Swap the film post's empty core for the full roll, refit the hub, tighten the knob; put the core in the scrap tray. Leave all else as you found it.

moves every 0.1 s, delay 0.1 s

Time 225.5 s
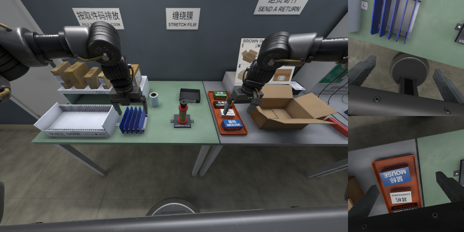C548 R580602348500600500400500495110e620515306 L454595342500600500600500505110e402518313

hold
B503500506
B510500521
R499500501 B518501540
R497501504 L497502502 B523501553
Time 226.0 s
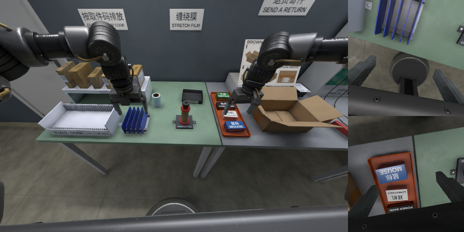C547 R579602349500600501400500495110e619515307 L454595342500600500600500505110e401518314

R495501504 L495503503 B524501553
B521501545
B514500530
R503498496 L503497496
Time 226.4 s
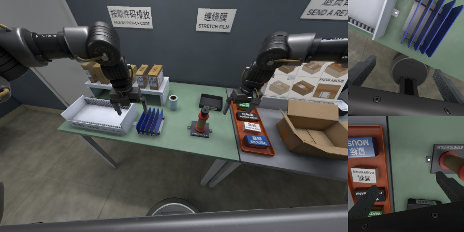C548 R580602348500600500400500495110e621515305 L454596341500600500600500505110e402518312

R505499496 L504497497
hold
hold
hold
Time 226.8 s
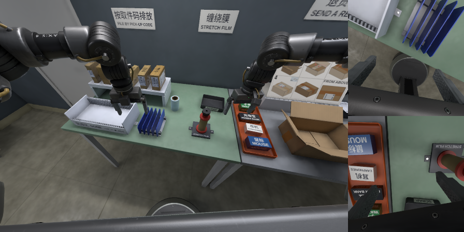C548 R580602348500600500400500495110e620515307 L454595342500600500600500505110e401518314

R498500501
hold
hold
hold
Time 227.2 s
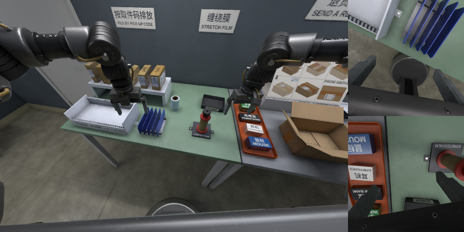C548 R580602348500600500400500495110e620515306 L454595342500600500600500505110e401518313

L500500500
hold
R495498501500498500500
R484492502500493500500
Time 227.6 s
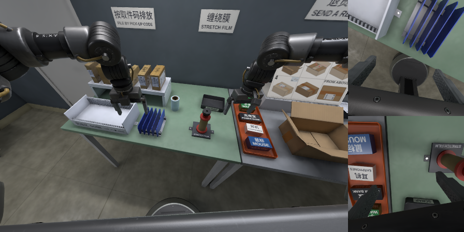C548 R579602348500600500400500495110e620515306 L454595342500600500600500505110e402518313

R470487503500488500460
R455485506500483500460
R444486507500480500460e458486518
R440488508500478500464e452487519
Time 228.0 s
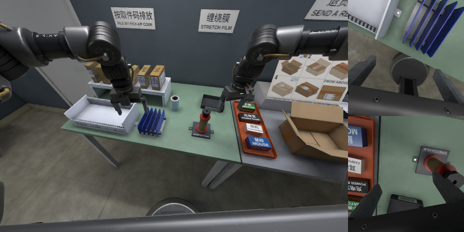C548 R563597351500600500404500473083e608510312 L454595342500600500600500505110e402518313

R444492507500479500500e452490517
R454497506500483500500
R469500504500488500500
R485501502
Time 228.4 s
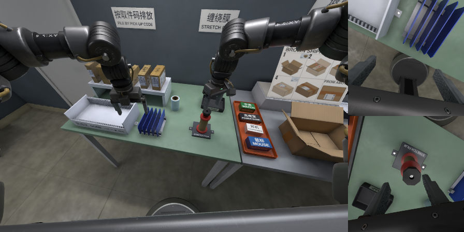C548 R544595353501600500413501451062e592508317 L454595342500600500600500505110e402518313

R496501500500498501500
hold
hold
hold
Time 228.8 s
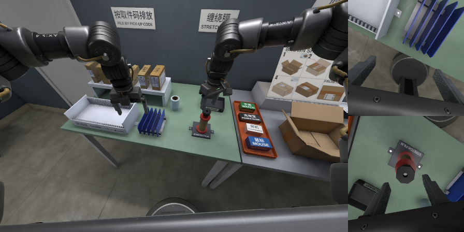C548 R543595353500600500414500449062e591508318 L454595342500600500600500505110e401518313

hold
R501511499500519500500
R502523498500535500492
R502531498500530500500e504521508
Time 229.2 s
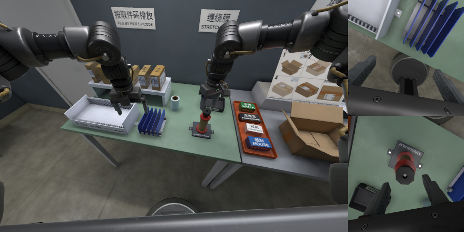C548 R543598353500600500407500463062e592509318 L454595342500600500600500505110e402518313

R501528500
R500520500
R500511499500500500475
hold
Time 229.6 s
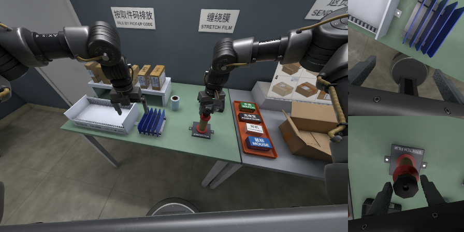C548 R544608352500600500402500481040e592517321 L454595342500600500600500505110e402518313

R500501500
hold
R500501500500498500500
R500501500500488500500
R500501500500474500500
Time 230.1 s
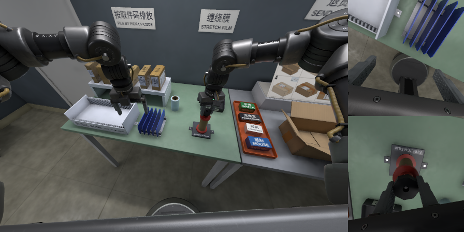C548 R544608353500600500402500480040e592517322 L454595342500600500600500505110e402518313

R500501500500456500500
R500501500500442500500e496490497
R500501500500435500500
R500501500500434500500
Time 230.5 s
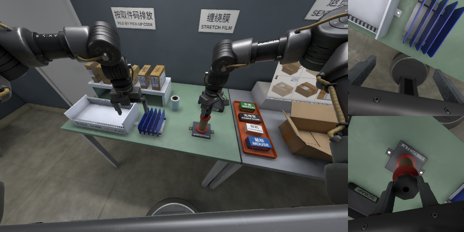C548 R544608353500600500433500426040e591514321 L454595342500600500600500505110e402518313

R500501500500435500500e495488497
R500501500500434500500e497492498
R500501500500434500500
R500501500500435500500
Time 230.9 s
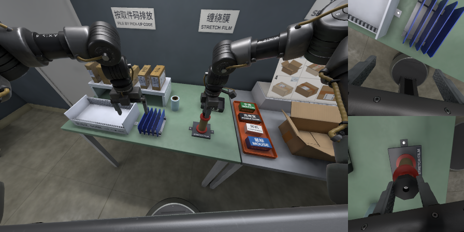C548 R544608353500600500505500400040e589511320 L454595342500600500600500505110e402518313

R500501500500435500500e501501500
R500501500500435500500
R500501500499435500500e502503501
R500501500500435500500
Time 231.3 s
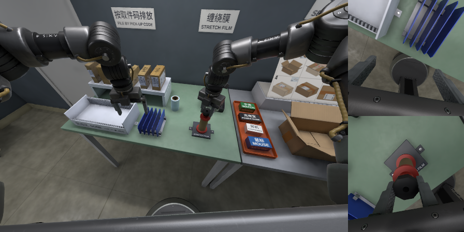C548 R544608352500600500581500441040e589510320 L454595342500600500600500505110e402518313

R500501500500435500500e501501500
R500501500500435500500e500503501
R500501500499434500500
R500501500500435500500e500502501
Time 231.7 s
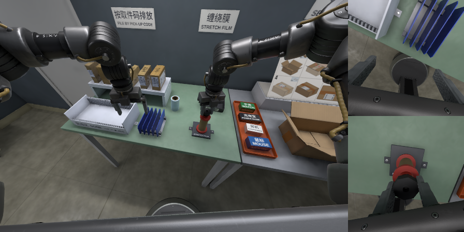C548 R544608352500600500593500538040e589510320 L454595342500600500600500505110e402518313

R500501500500435500500
R500501500500435500500e500502501
R500501500500434500500
R500501500500434500500e500502501
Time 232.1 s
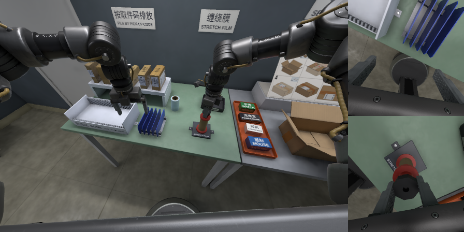C548 R544608352500600500539500592040e589510320 L454595342500600500600500505110e402518313

R500501500500435500500e499502501
R500501500500437500500
R500501500500443500500
R500501500500453500511
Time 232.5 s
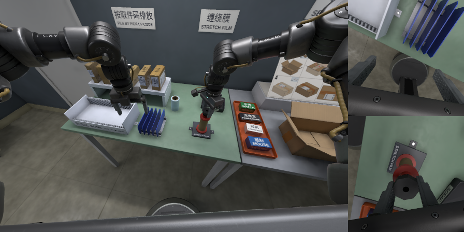C548 R544608353500600500444500583040e589509319 L454595342500600500600500505110e402518313

R500501500500472500500
R500500500500488500500
hold
hold
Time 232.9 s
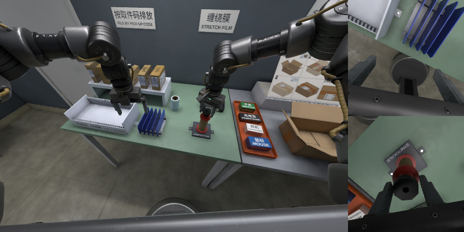C548 R544608352500600500419500559051e588508319 L454595342500600500600500505110e402518313

hold
R499500500500516500500
R500500500500534500500
R500500500500549500500
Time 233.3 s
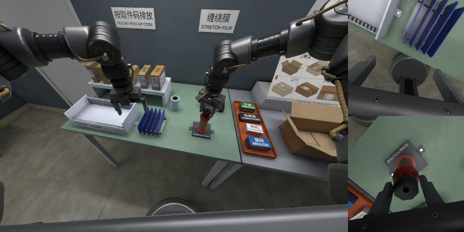C548 R544608352500600500433500575051e589509319 L454595342500600500600500505110e402518313

R500500500500557500500
R500500500500561500500
R500500500500561500500e504508502
R500500500500561500500
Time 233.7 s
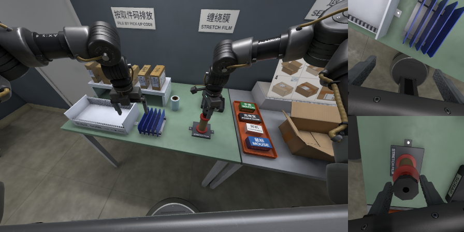C548 R544608353500600500508500600051e591513320 L454595342500600500600500505110e402518313

R500500500500562499500
R500500500500562500500
R500500500500562500500
R500500499500562500500e503508502
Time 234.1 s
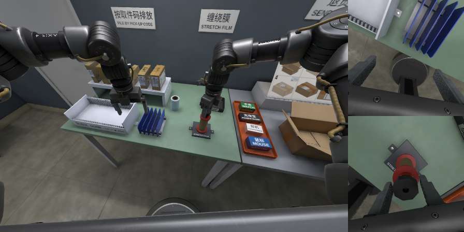C548 R544608353500600500581500559051e593518321 L454595342500600500600500505110e402518313

R500500499500561500500e499499500
R499500500500562500500
R499500500500562500500e500502501
R500500500500562500500e498498500
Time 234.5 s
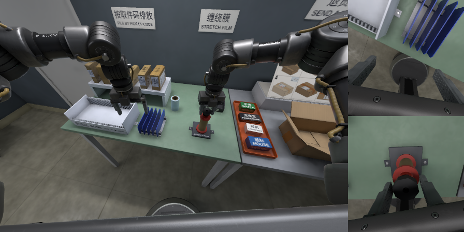C548 R544608353500600500598500478051e593519322 L454595342500600500600500505110e402518313

R501500500500561500500
R500500499500561500500e500503501
R500500499500562500500e498498500
R500499500500562500500
